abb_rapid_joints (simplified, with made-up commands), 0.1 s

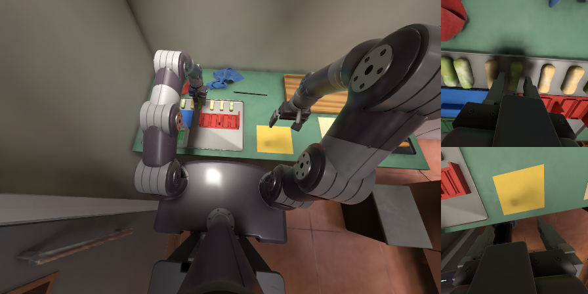R joints 10 2 18 124 0 36 -10, 338 -239 218, 0 0 -100, 0 -100 0, 94. L joints -2 63 5 73 0 39 -4, 563 175 36, 0 0 -100, -10 -100 0, 43. Torso joints 774. Base. Camera -1 5 774, 36 3 -93, 8 -100 0
T_ROB_R: MoveAbsJ [10.3,2.4,18.3,123.7,0.0,35.6,-10.3], v10, fine, tool0;
T_ROB_R: g_MoveTo 94.0;
T_ROB_L: MoveAbsJ [-1.6,63.0,4.6,73.0,0.0,39.1,-4.1], v10, fine, tool0;
T_ROB_L: g_MoveTo 42.8;
Set_torso [774.1];
Set_base [0.0,0.0,0.0];

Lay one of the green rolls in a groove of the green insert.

T_ROB_R: MoveAbsJ [10.3,2.3,18.3,123.8,0.0,35.6,-10.3], v10, fine, tool0;
T_ROB_L: MoveAbsJ [-1.6,64.1,5.1,72.5,-0.1,37.8,-4.0], v100, fine, tool0;
